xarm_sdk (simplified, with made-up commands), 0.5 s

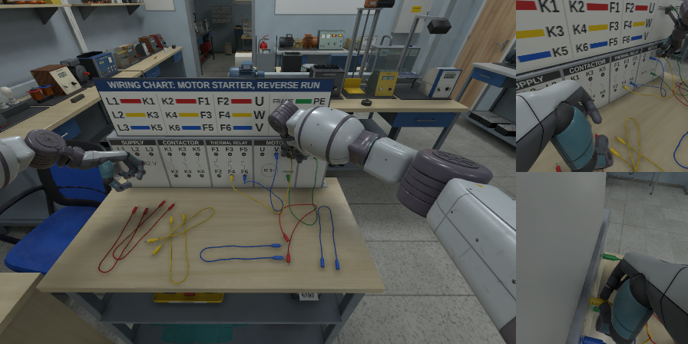R 930 -139 994, 40 27 -87, -11 -93 -34, 0, tips 21 44 133, 27 69 136, 9 56 79. L 732 422 1024, -16 -47 -87, -94 34 -1, 13, tips 24 -35 133, 26 -82 136, 8 -54 93. Base. Head 0 38. Camera 159 0 1520, 79 0 -61, 0 -100 0
right.set_servo_cartesian([930.0, -138.6, 994.2, -158.7, -20.2, -14.2])
right.set_gripper_position(0)
right.move_thumb(21.2, 44.4, 133.0)
right.move_index(27.1, 69.4, 136.1)
right.move_middle(9.0, 56.4, 78.5)
left.set_servo_cartesian([731.8, 422.3, 1024.1, -179.2, -29.8, -110.4])
left.set_gripper_position(92)
left.move_thumb(24.4, -34.7, 132.8)
left.move_index(25.7, -81.5, 135.7)
left.move_middle(8.3, -54.3, 92.9)
base.move(0.0, 0.0, 0.0)
head.move(0.0, 38.0)

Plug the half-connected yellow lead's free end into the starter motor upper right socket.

right.set_servo_cartesian([933.1, -138.6, 992.6, -158.7, -20.3, -14.2])
right.move_thumb(27.7, 65.8, 121.3)
right.move_index(32.2, 48.1, 120.8)
right.move_middle(9.0, 56.4, 78.6)
left.set_servo_cartesian([733.3, 422.0, 1022.8, -179.4, -29.8, -110.3])
left.set_gripper_position(91)
left.move_thumb(24.5, -34.8, 132.8)
left.move_index(25.4, -81.3, 135.6)
left.move_middle(8.3, -54.3, 93.0)
base.move(0.5, -0.1, 0.0)
